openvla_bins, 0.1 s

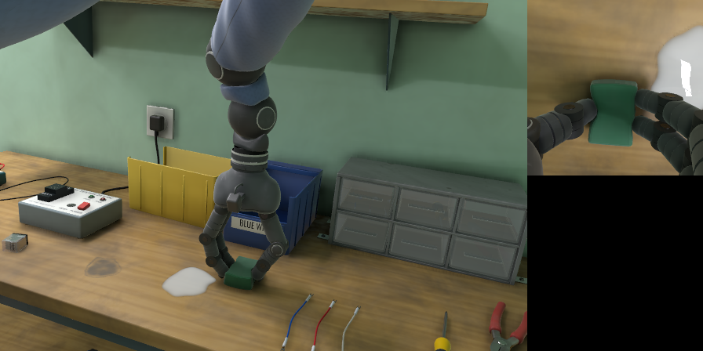R -37 156 778, -8 95 29, -95 -15 26, 36, tips 0 -30 176, 15 29 178, -15 29 178. Camera 406, 8 -95 -29

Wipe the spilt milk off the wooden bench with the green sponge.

118 127 129 128 128 128 35 128 128 128 128 128 128 128 128 128
